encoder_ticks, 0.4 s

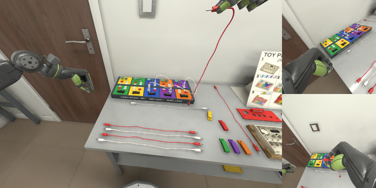R joints 110 46 -46 99 90 -94 85, 439 -146 455, 14 71 -69, 98 -19 0, 0, tips 14 36 125, 17 56 127, 7 45 64, -10 43 57, -22 42 51. L joints 91 77 -79 106 104 -60 20, 466 287 145, -10 -37 -92, -96 27 -1, 0, tips 14 -40 123, 18 -52 126, 6 -44 68, -10 -41 60, -22 -40 55. Torso joints 242. Base. Head 6 42. Camera 104 9 468, 74 7 -67, 10 -100 0
3300,2572,1529,3171,3077,982,3015,0,14,36,125,17,56,127,7,45,64,-10,43,57,-22,42,51,3089,2927,1151,3256,3235,1362,2271,0,14,-40,123,18,-52,126,6,-44,68,-10,-41,60,-22,-40,55,242,0,0,2048,2113,2526

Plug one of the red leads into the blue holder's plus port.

3225,2613,1481,3306,3045,1009,3029,0,15,47,122,18,46,123,7,45,64,-10,42,58,-22,41,52,3089,2927,1151,3256,3235,1361,2271,0,15,-44,122,17,-48,124,6,-44,69,-10,-41,60,-22,-40,54,242,0,0,2048,2113,2526
